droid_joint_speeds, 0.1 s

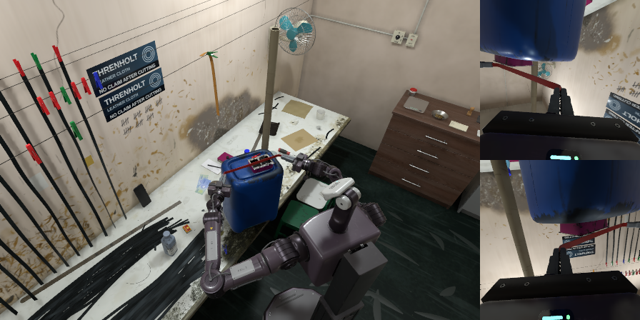R joints 24 28 -8 118 -40 -26 55, 608 -94 532, 82 58 -5, -58 82 3, 2. L joints 8 78 -7 113 -10 8 81, 606 269 530, 83 -56 -4, 56 83 -3, 2. Torso joints 698. Base. Camera -425 662 1706, 65 -31 -69, -42 -91 1

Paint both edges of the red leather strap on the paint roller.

[0.04, -0.02, -0.02, -0.01, -0.01, -0.03, 0.01, 1.00, 0.01, 0.00, 0.01, -0.02, -0.01, 0.02, 0.01, 1.00, 0.001, 0.000, 0.000, 0.00]
